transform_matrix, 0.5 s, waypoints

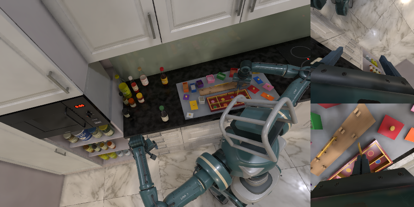R 353 -379 87, 0 0 -100, -83 -55 0, 2. L 336 421 205, 0 0 -100, 0 100 0, 110. Base. Camera -18 378 1118, 55 -17 -82, -57 -80 -21
right matrix: 0.552 -0.834 -0.001 0.353 -0.834 -0.552 -0.002 -0.379 0.002 0.002 -1.000 0.087; gripper: 0.002
left matrix: -1.000 0.000 0.000 0.336 0.000 1.000 0.000 0.421 0.000 0.000 -1.000 0.205; gripper: 0.110
base: 0.000 0.000 0.000

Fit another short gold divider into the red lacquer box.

right matrix: 0.874 -0.486 0.000 0.326 -0.486 -0.874 -0.004 -0.344 0.002 0.003 -1.000 0.075; gripper: 0.000
